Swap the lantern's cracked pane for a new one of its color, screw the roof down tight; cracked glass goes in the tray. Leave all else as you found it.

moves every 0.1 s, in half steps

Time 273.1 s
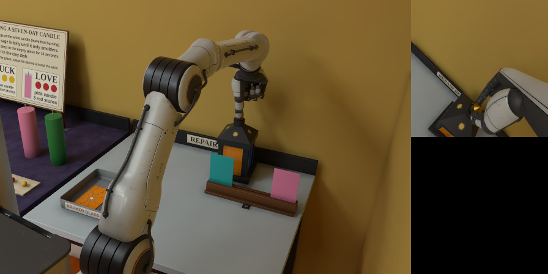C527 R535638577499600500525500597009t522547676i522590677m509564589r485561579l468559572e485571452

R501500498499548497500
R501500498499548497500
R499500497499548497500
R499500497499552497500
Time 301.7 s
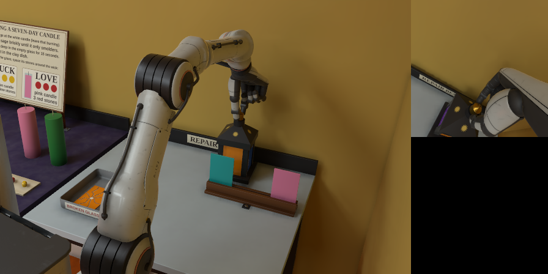C527 R536639577500600500548500588016t521540677i521594678m509561604r486558592l470556583e481569452

R501498498t500504500i500497500r500500502l500500501
Rt500505500i500496500
Rt500505500i500496500
R499498497499502502500t500501500i500495500
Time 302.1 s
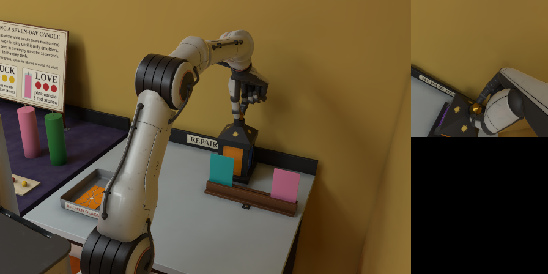C527 R536639577500600500548500588012t521543677i522591678m509562605r486558594l470556584e481569452

Rt500499500i500495500
Rt501506498i501495498r500500499
R499500497500502500500t502515496i502488496m500500496r500500496l501500497
R499500497500504500500t502522493i503481493l501501496
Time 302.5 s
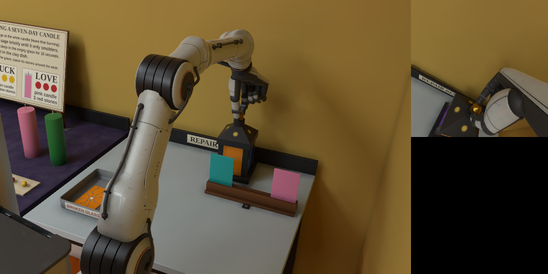C527 R536639577499600500550501587010t521544676i522589678m509562604r486558592l470556584e481569452

R499498497501512498500i503481494m500500495r500500496
R499498497501532498500m500500495r500500496l501501496
R501496498500544500500r500500496
R501496498500528500500t504520494m500500496r500501496l500501497
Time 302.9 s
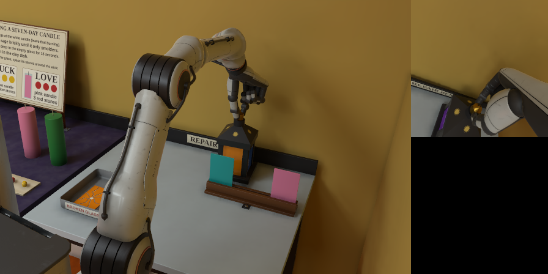C527 R536639577499600500566500575008t519546676i523588678m509563598r486558587l470557578e479569453

Rt505520494m500500496r499501496l500501497
hold
Rt506520494m500500496r499501496l500501497
Rt507520494m500500496l500501497
